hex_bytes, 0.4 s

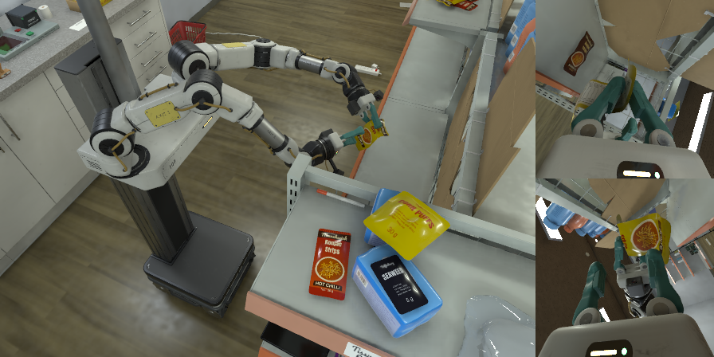R 229 758 777, 89 0 45, -17 93 33, 50. L 298 755 817, 42 37 -83, 17 -93 -33, 1. Camera 961, -3 77 64, 100 4 0

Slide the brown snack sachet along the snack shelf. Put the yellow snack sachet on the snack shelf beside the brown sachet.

8008008008008008004D8800800800800800800FFF
